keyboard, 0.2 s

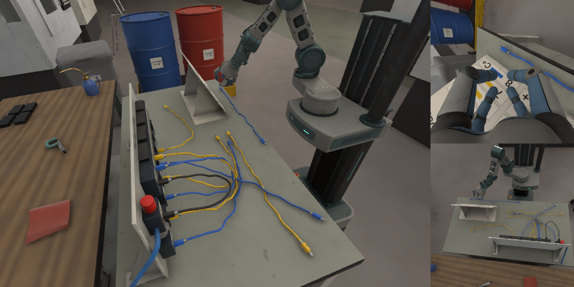R 9 521 1185, -40 74 53, -25 47 -85, 34, tips 0 -27 157, 27 0 158, 0 26 158, -27 0 158. Base. Camera 632, -4 65 76, 100 6 0

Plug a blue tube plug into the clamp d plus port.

> d1 f7 w12 e1
